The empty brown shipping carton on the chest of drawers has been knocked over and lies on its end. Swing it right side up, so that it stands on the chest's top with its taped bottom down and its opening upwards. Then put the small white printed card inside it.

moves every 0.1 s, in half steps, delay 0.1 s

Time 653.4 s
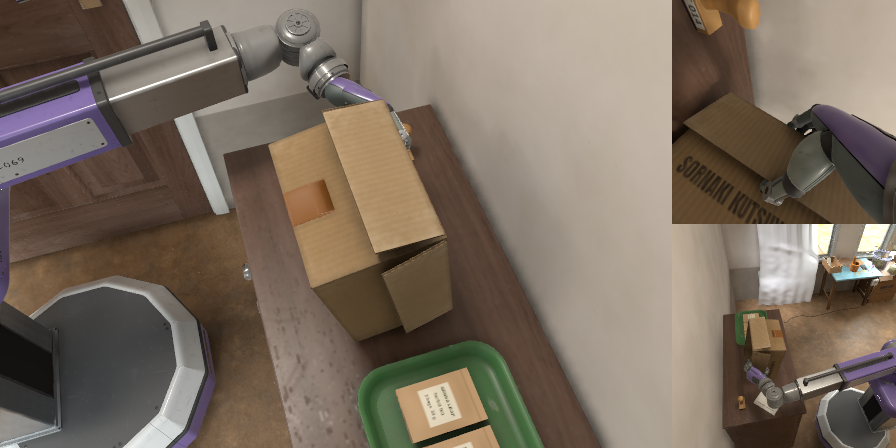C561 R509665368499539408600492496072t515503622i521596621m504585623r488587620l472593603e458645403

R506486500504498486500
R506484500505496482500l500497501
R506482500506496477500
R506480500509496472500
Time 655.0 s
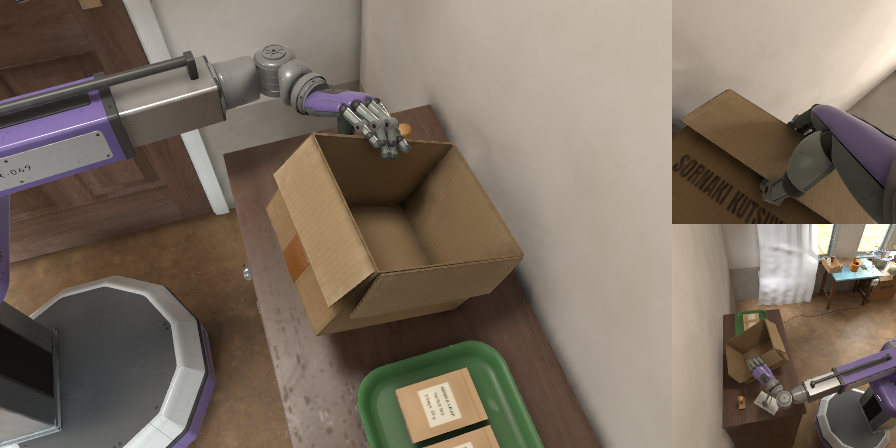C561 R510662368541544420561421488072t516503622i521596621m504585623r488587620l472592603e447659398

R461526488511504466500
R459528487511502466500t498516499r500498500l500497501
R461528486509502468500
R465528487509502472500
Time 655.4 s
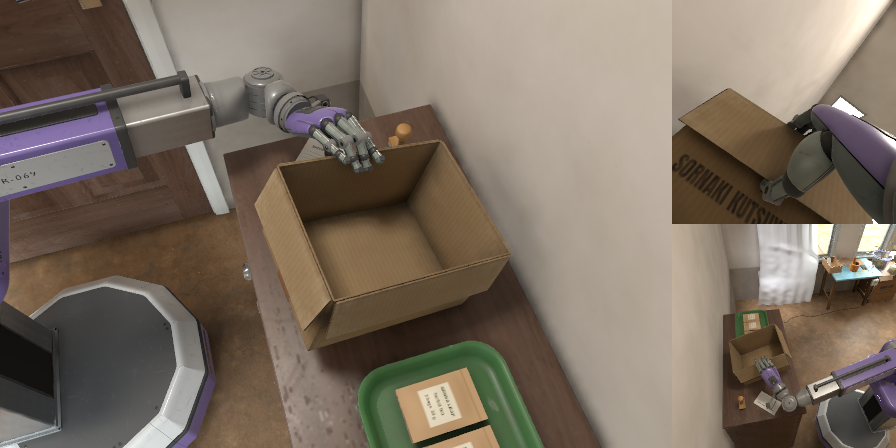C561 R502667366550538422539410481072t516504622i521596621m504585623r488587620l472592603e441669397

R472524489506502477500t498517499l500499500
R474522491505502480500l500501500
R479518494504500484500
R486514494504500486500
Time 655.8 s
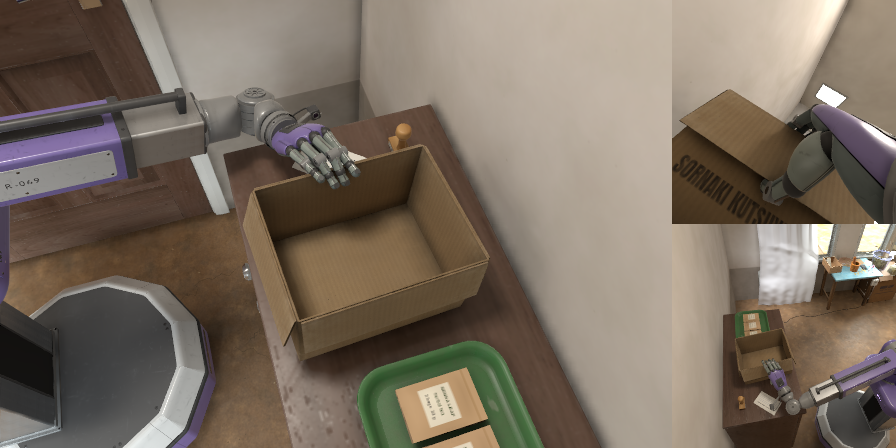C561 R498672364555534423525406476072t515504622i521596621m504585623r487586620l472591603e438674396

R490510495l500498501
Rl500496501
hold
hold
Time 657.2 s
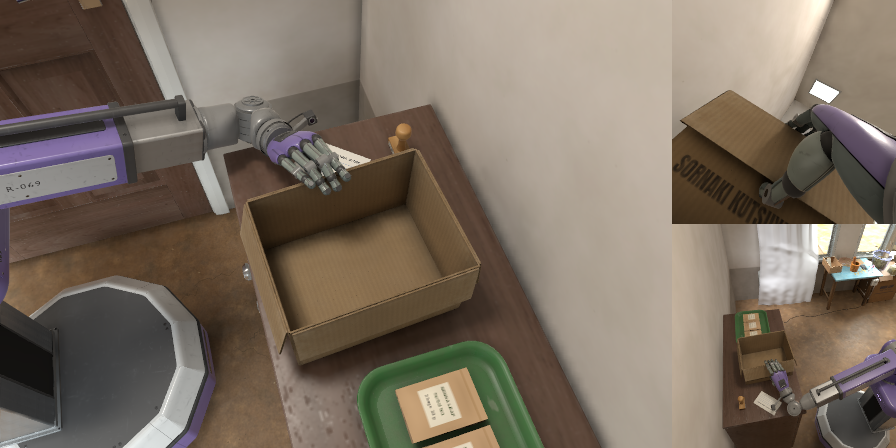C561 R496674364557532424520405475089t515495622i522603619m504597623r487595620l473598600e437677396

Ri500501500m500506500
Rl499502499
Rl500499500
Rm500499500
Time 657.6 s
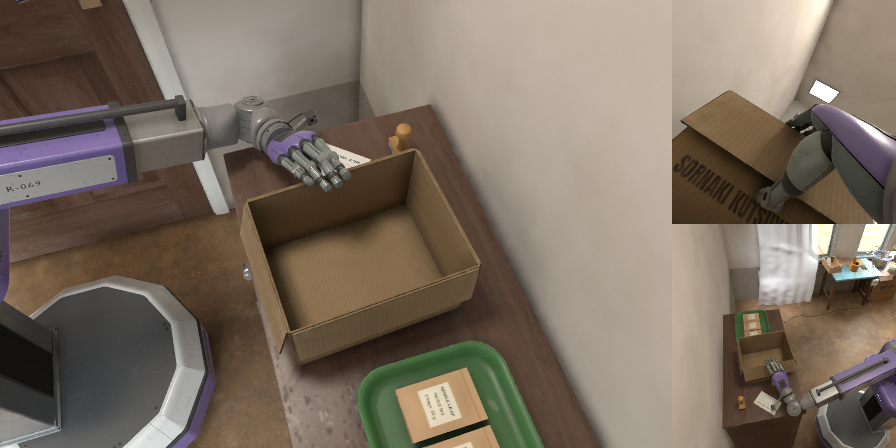C561 R496674364557532424520405475093t515493622i521604619m504603623r487603620l472601599e437677396

Rl500499501
Ri500499500l500498501
hold
Ri500498501l500500501
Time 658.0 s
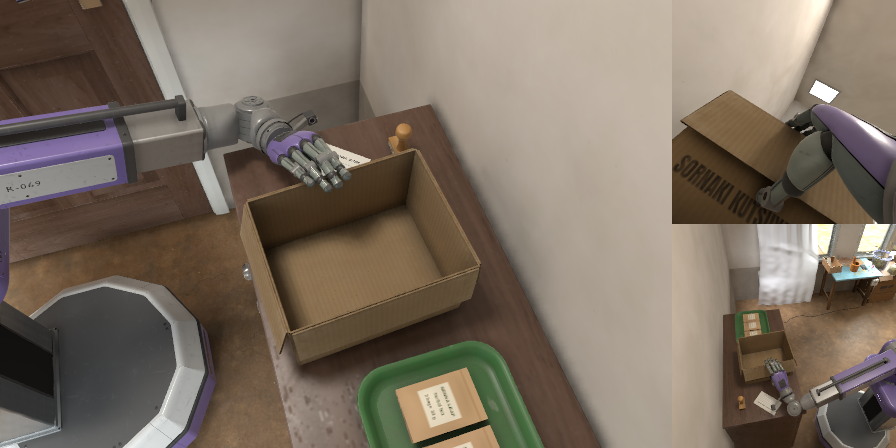C561 R496674364557532424519405475093t515493622i521603619m504602623r487603620l472599600e437677396

R492498507l500500501
R481496522
R475492534506504498500l500501500
R478488538514510498500
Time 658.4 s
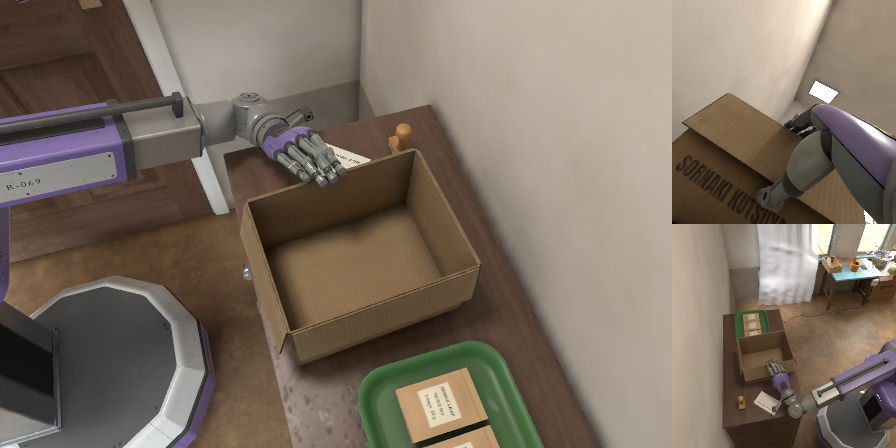C561 R493673368556533424519405473093t515493622i521601620m504602623r487603620l472599600e435677399

R489488534522516498500
R500490529527518498500
R509492524531520499500
R511498524533520499500
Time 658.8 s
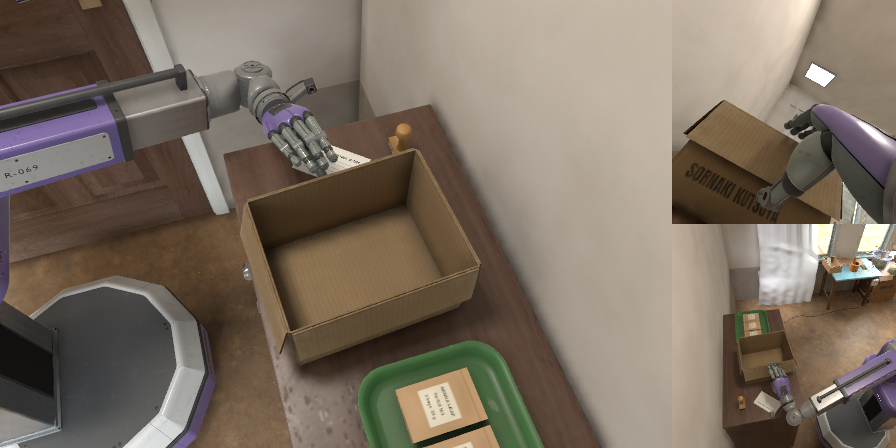C561 R492672375548546425513412455093t515493622i521601620m504602623r487603620l472600599e440669410

R512506526533520499500
R513514530534520501500
R513520530534520501500
R513526530534518501500
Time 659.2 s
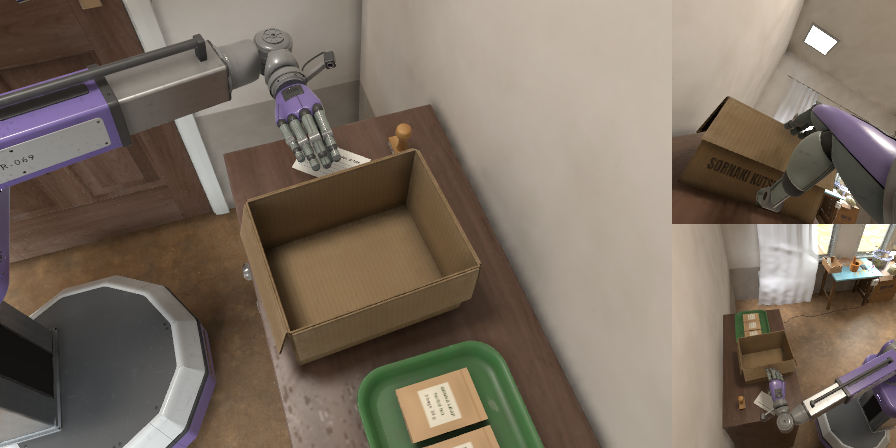C561 R494675381538562432505425434093t515493622i521601620m504602623r487603620l472600599e449663419

R512530528534518501500
R511530524534518501500
R509530518533520499500
R508528514533520499500
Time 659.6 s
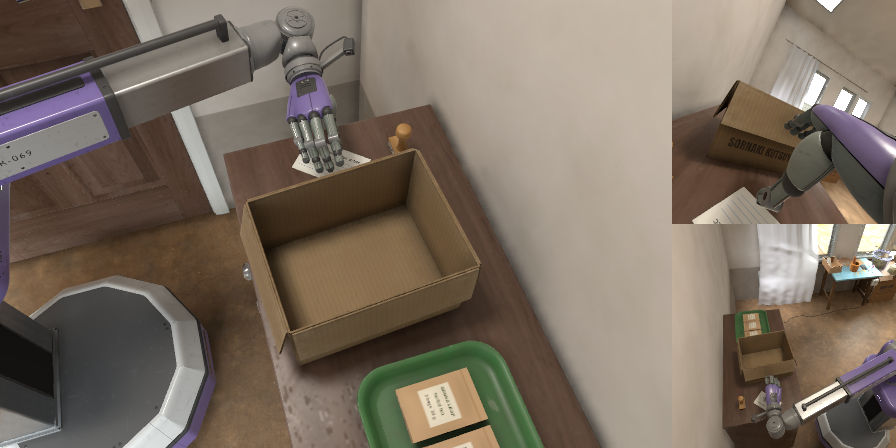C561 R496683387530577443495442419093t515493622i521601620m504602623r487603620l472600599e458659424

R507524510533520499500
R505518509534520501500
R504514505532522501500
R504510505532522501500
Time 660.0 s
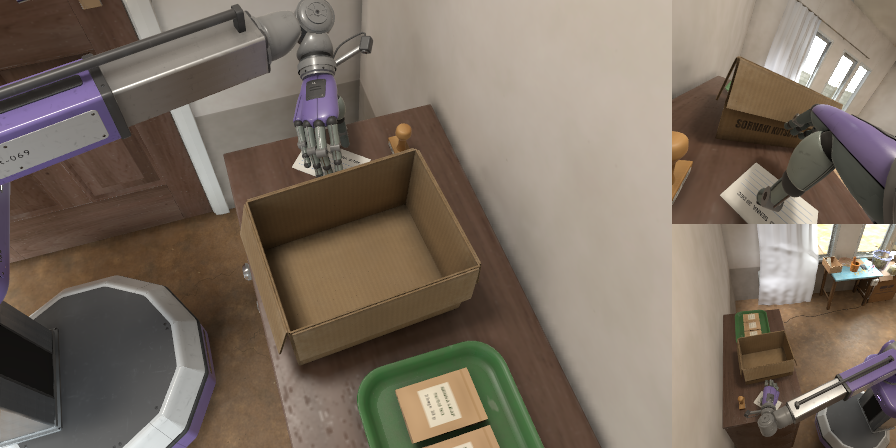C561 R497688390523588458481462409093t515493622i521601620m504602623r487603620l472600599e466654423

R504508505531522499500
R501504504531522499500
R501504504530522502500
R501502504530520502500
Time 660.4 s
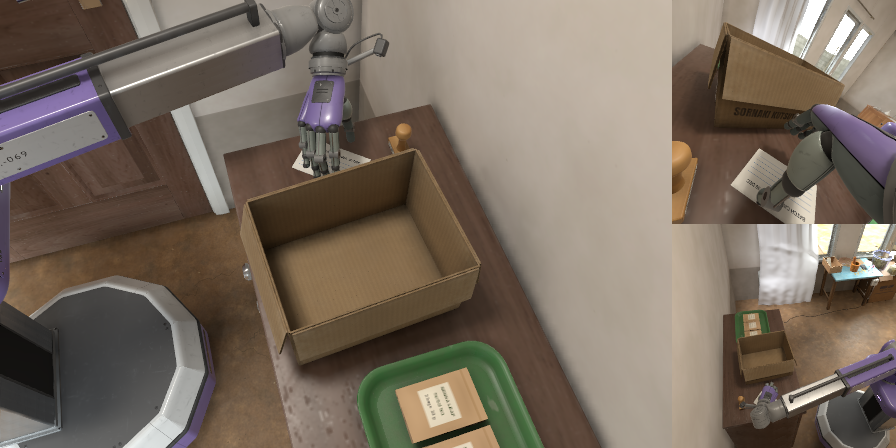C561 R498690392518595475466482408093t515493622i521601620m504602623r487603620l472600599e473647419

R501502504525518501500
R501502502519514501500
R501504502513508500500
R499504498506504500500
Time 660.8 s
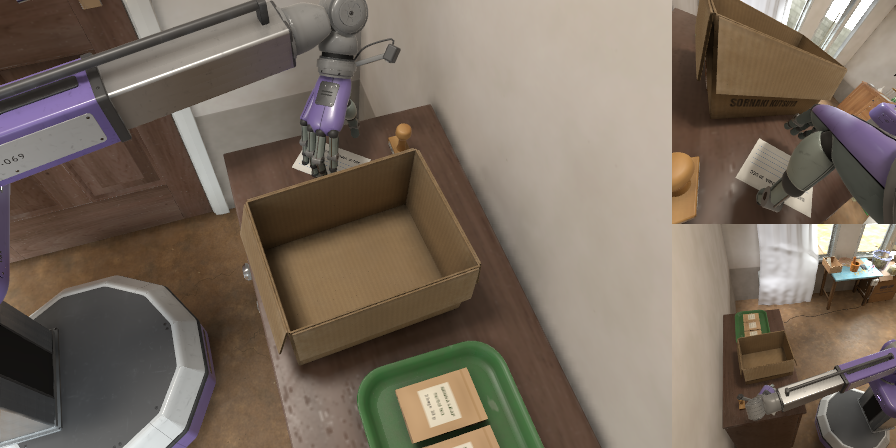C561 R498691393516598487457495410093t515493622i521601620m504602623r487603620l472600599e477644415

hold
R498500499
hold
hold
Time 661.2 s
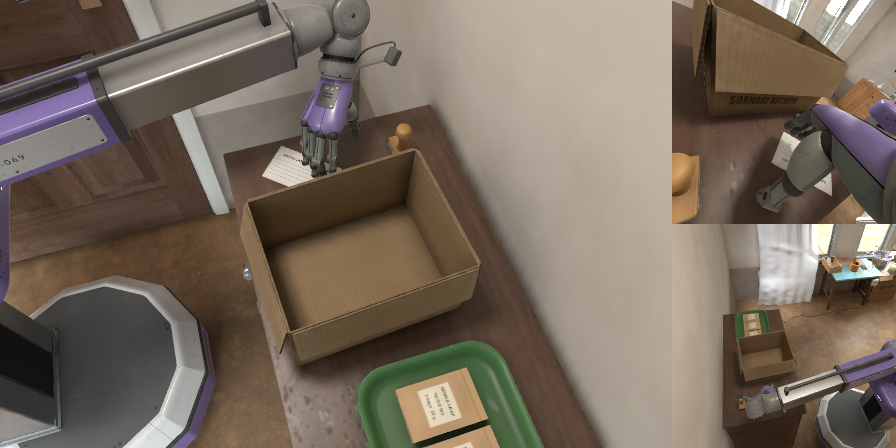C561 R498692394515598488457496410093t515493622i521601620m504602623r487603620l472600599e477644415

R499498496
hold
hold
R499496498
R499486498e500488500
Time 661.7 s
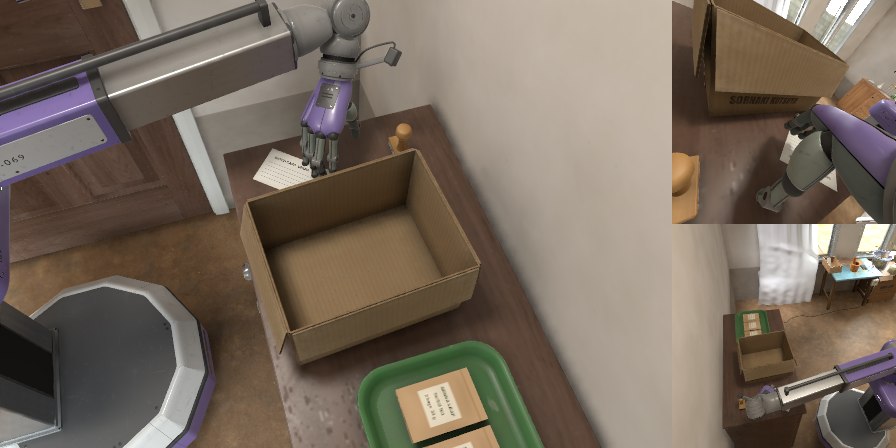C561 R498692393515598488457496410093t515493622i521601620m504602623r487603620l472600599e477644415

R498470499e500470500
R498454499e500456500
R498450499e500452500
R499454496e500456500
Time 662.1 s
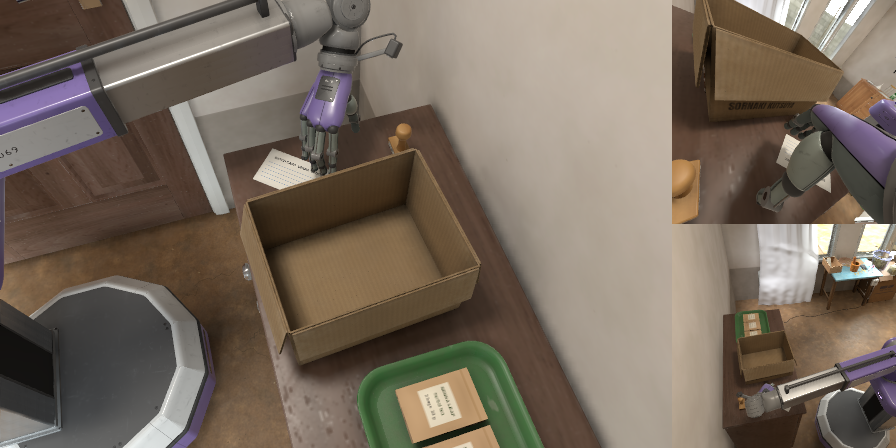C561 R498685394515598488457496410093t515493622i521601620m504602623r487603620l472600599e477636415

R499466496
Re500486500
hold
hold
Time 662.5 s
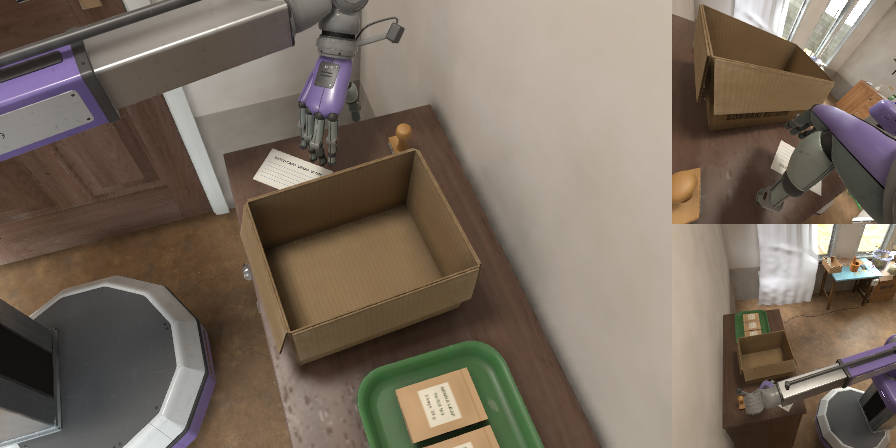C561 R498680393515598488457496410093t515493622i521601620m504602623r487603620l472600599e477632415

hold
R497498497
R486506496
R471516494
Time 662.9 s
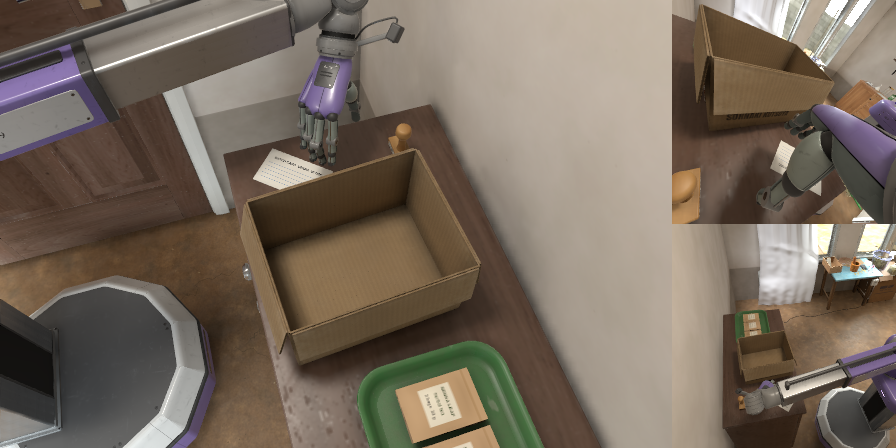C561 R497680393515598488457496410093t515493622i521601620m504602623r487603620l472600599e476633415

R457524490
R449530488
R446532487502498499500
R449532488
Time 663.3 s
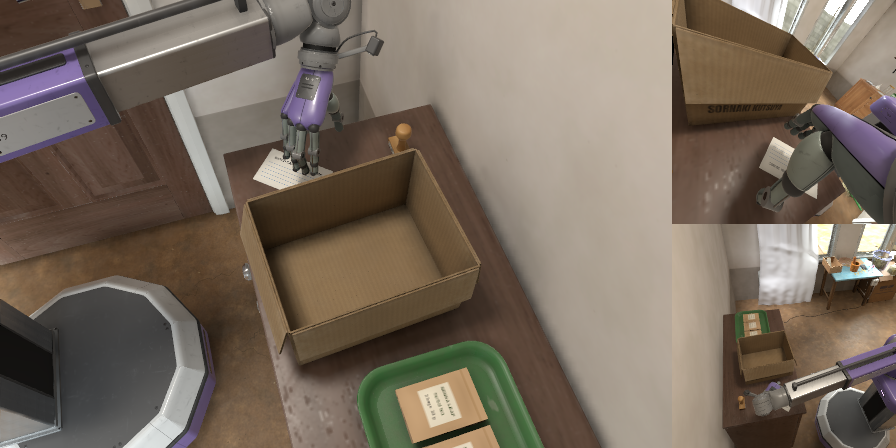C561 R489686392516598488457496410093t515493622i521601620m504602623r487603620l472600599e469637413

R455526488
R466520491
R479512494
R491504496
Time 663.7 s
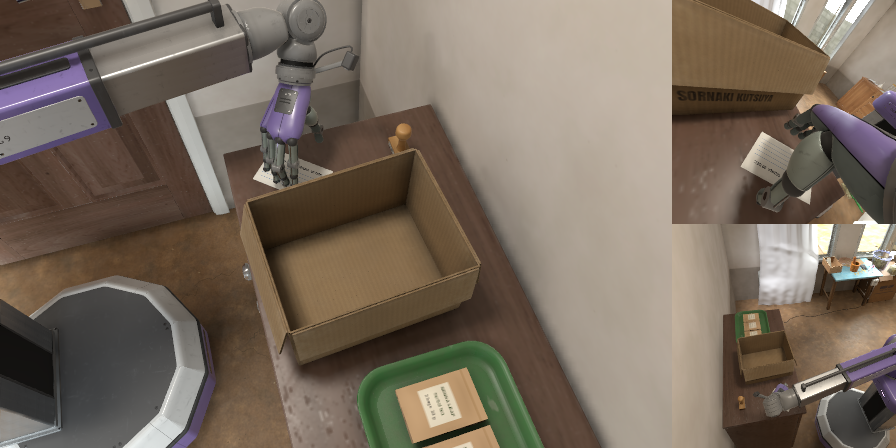C561 R481691390516598489457496410093t515493622i521601620m504602623r487603620l472600599e460642411

R495500497
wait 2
R499498498
hold
R493498496
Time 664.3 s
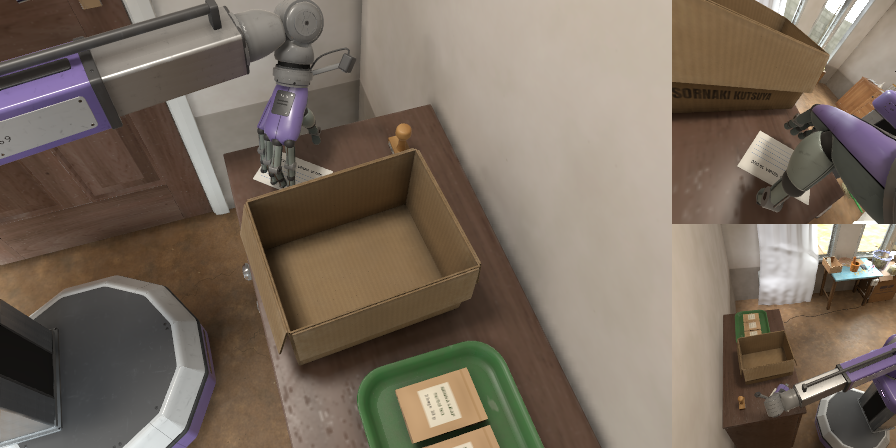C561 R481691390516598489457496410093t515493622i521601620m504602623r487603620l472600599e459642410

R479498492
R474498489
R481498491
R491498496
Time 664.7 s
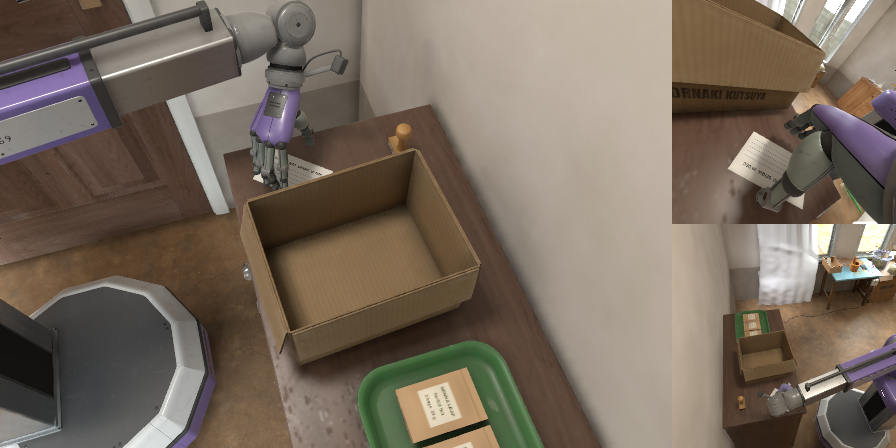C561 R477691389516598489457496410093t515493622i521601620m504602623r487603620l472600599e455642409

hold
hold
hold
R499508496t500503500i500497501m500496500r500497500l500498501
R499520496t500504500i500496501m500495500r500496500l500497502
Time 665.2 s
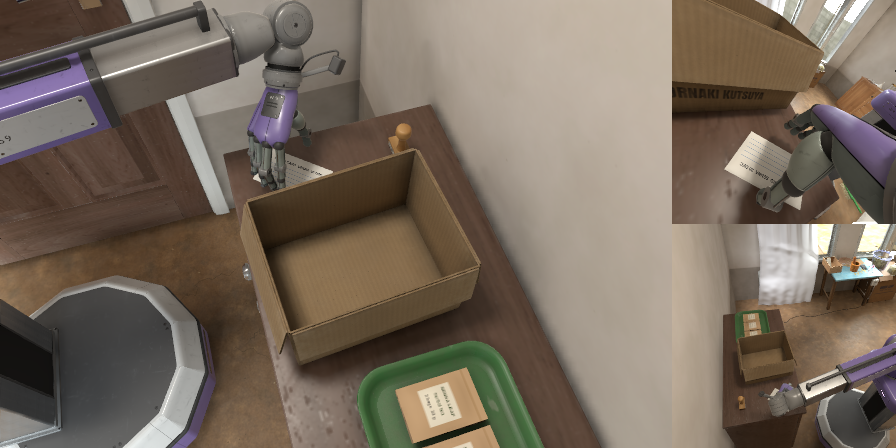C561 R476692389516598489457496410093t515493622i521601620m504602623r487602620l472599600e455643409

R499526496i500496501m500495500r500496500
R498526499t500504500i500496501m500495500r500496500l500498501
R498522499t500504500i500499500m500497500r500496500l500497501
R499520498
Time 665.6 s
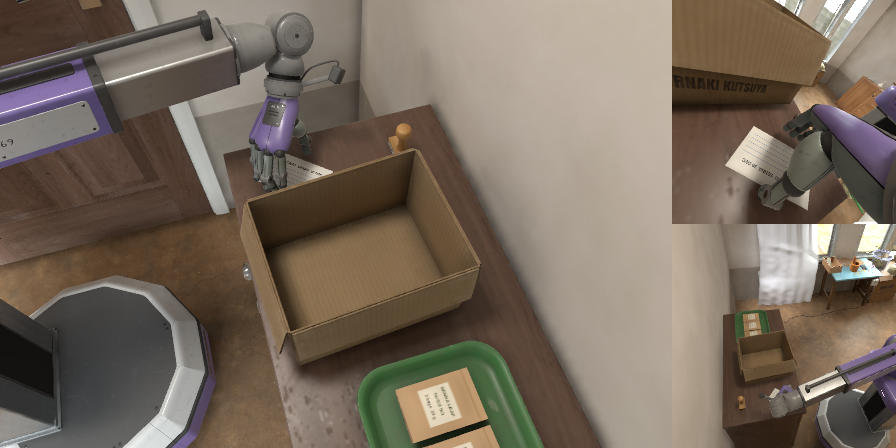C561 R476698389516598488457496410082t515498622i521596621m504595623r487597620l472596601e455648409

R499516498i500499500
R499512498i500498501
hold
hold
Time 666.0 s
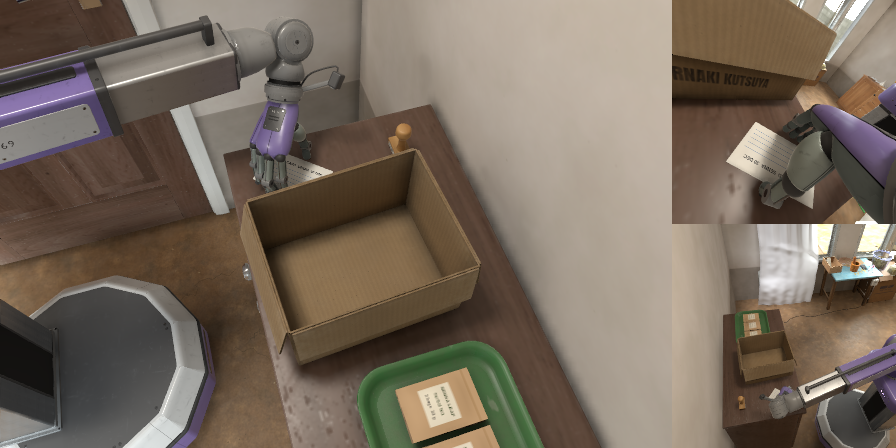C561 R476699389516598489457497410080t516500622i521595622m504595623r487595620l472594602e455649409

R499506498t499501500
hold
Rt499502500
R501504498t499504500i500497501m500496500r500498500l500504499
R501502498t499507500i500493501m500493500r500494500l500501500
Rt499510500i500490501m500490500r500491500l500498501
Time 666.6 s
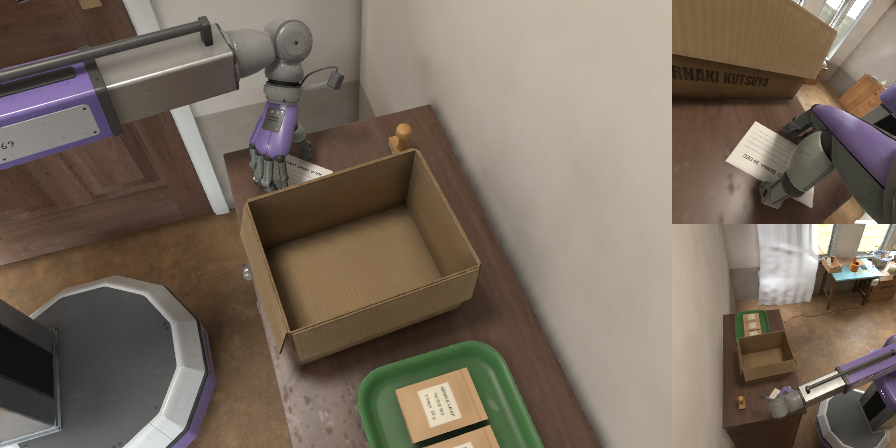C561 R476700389516598490457498410079t516500622i521594622m504594623r487595620l472595602e454649409

R499500496t499512500i500489501m500489500r500489500l500493503
Rt499512500i500494500m500489500r500489500l500492503
Rt499510500i500495500m500495500r500496500l500493503
Rt499508500i500497500m500495500r500496500l500492502
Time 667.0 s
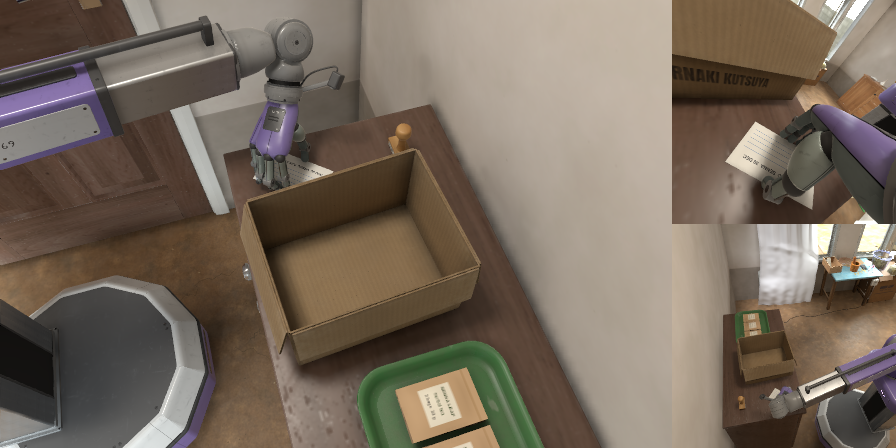C561 R476699389516598489457497410057t516509622i521582623m504581623r488582620l472589604e455649409

Rt500498500i500499500m500499500r500495500l500492502
Rt500502500i500498500m500497500l500492502
Rt500504500i500498500r500499500
Rr500498499
